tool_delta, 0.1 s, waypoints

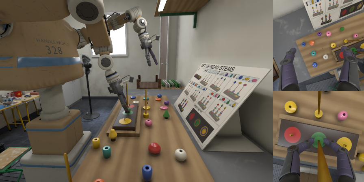R -50 236 572, 36 93 3, 10 0 -100, 21, tips 0 -18 145, 0 19 146. L 101 32 791, 33 93 -14, -40 0 -92, 126, tips 0 75 146, 0 -74 147. Base. Camera 300, -1 25 97, 100 2 0

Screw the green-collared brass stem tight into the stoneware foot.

R500500500495500513486t500515494i500479492 L500500500499500499500 B500500500
